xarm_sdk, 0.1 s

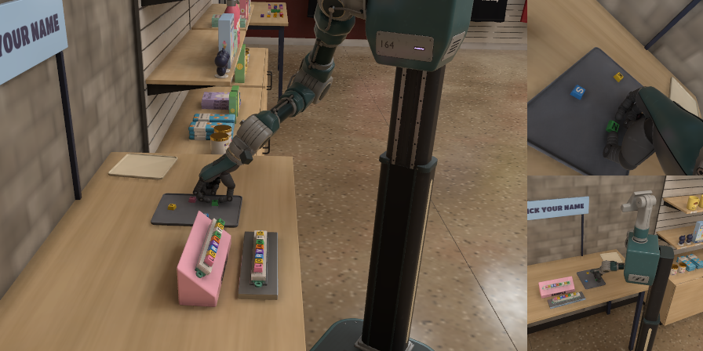R 306 -381 7, 0 0 -100, 57 -82 0, 11, tips 17 29 107, 17 66 108, 6 44 74, -10 40 66, -21 39 59. Base. Camera 1329 456 678, -76 -51 -41, -56 83 2
arm.set_servo_cartesian([305.9, -380.9, 6.7, 180.0, 0.0, 34.6])
arm.set_gripper_position(94)
arm.move_thumb(17.1, 28.9, 106.6)
arm.move_index(17.3, 65.6, 108.3)
arm.move_middle(6.1, 43.6, 73.8)
arm.move_ring(-9.8, 39.9, 66.4)
arm.move_little(-21.1, 39.3, 59.3)
base.move(0.0, 0.0, 0.0)

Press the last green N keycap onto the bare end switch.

arm.set_servo_cartesian([306.3, -380.4, 1.3, 179.9, -0.1, 34.5])
arm.set_gripper_position(92)
arm.move_thumb(17.7, 28.7, 106.7)
arm.move_index(17.1, 65.3, 108.2)
arm.move_middle(6.0, 43.1, 74.0)
arm.move_ring(-9.9, 39.8, 66.4)
arm.move_little(-21.6, 39.3, 59.5)
